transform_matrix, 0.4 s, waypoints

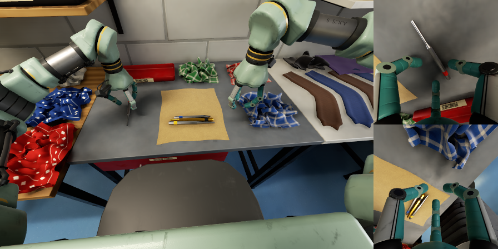R 447 -219 880, 0 0 -100, -100 -1 0, 36, tips 0 -26 146, 22 13 147, -23 13 147. L 548 198 815, 0 0 -100, -10 100 0, 57, tips 0 35 137, 33 -19 140, -32 -18 139. Base. Head -5 51. Camera 101 -6 1211, 62 -5 -78, -8 -100 0
right matrix: 0.009 -1.000 0.002 0.447 -1.000 -0.009 0.001 -0.219 -0.001 -0.002 -1.000 0.880; gripper: 0.036; thumb: 0.000 -0.026 0.146; index: 0.022 0.013 0.147; middle: -0.023 0.013 0.147
left matrix: -0.995 -0.098 -0.003 0.548 -0.098 0.995 0.001 0.198 0.003 0.002 -1.000 0.815; gripper: 0.057; thumb: 0.000 0.035 0.137; index: 0.033 -0.019 0.140; middle: -0.032 -0.018 0.139
base: 0.000 0.000 0.000
head: -0.082 0.897

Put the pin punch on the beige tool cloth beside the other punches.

right matrix: 0.009 -1.000 0.002 0.446 -1.000 -0.009 0.002 -0.220 -0.002 -0.002 -1.000 0.880
left matrix: -0.995 -0.098 -0.002 0.549 -0.098 0.995 0.001 0.201 0.002 0.001 -1.000 0.813; gripper: 0.045; thumb: 0.000 0.029 0.133; index: 0.026 -0.015 0.133; middle: -0.025 -0.015 0.133
